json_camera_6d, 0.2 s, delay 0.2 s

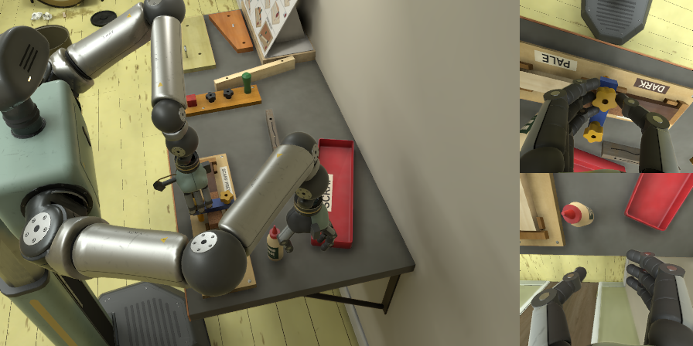R 107 164 1132, 4 64 77, 95 -26 17, 60, tips 0 -39 145, 23 38 147, 0 38 147, -23 38 147. L -170 76 1302, 5 65 76, -39 -69 61, 30, tips 0 23 145, 23 -18 146, 0 -25 148, -23 -17 146. Base. Camera 1132, -5 -65 -76
{"right": {"position": [0.107, 0.164, 1.132], "rotation": [-0.304, -0.724, 0.619, 0.952, -0.256, 0.168], "gripper": 0.060, "thumb": [0.000, -0.039, 0.145], "index": [0.023, 0.038, 0.147], "middle": [0.000, 0.038, 0.147], "ring": [-0.023, 0.038, 0.147]}, "left": {"position": [-0.170, 0.076, 1.302], "rotation": [-0.918, 0.330, -0.220, -0.393, -0.685, 0.613], "gripper": 0.030, "thumb": [0.000, 0.023, 0.145], "index": [0.023, -0.018, 0.146], "middle": [0.000, -0.025, 0.148], "ring": [-0.023, -0.017, 0.146]}, "base": [0.000, 0.000, 0.000]}

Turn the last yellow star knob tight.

{"right": {"position": [0.107, 0.163, 1.133], "rotation": [-0.304, -0.724, 0.619, 0.952, -0.256, 0.168], "gripper": 0.060, "thumb": [0.000, -0.040, 0.145], "index": [0.023, 0.038, 0.147], "middle": [0.000, 0.038, 0.147], "ring": [-0.023, 0.038, 0.147]}, "left": {"position": [-0.168, 0.076, 1.302], "rotation": [-0.906, -0.292, 0.305, 0.420, -0.701, 0.576], "gripper": 0.013, "thumb": [0.000, -0.006, 0.131], "index": [0.023, -0.006, 0.141], "middle": [0.000, -0.002, 0.139], "ring": [-0.023, -0.004, 0.141]}, "base": [0.000, 0.000, 0.000]}
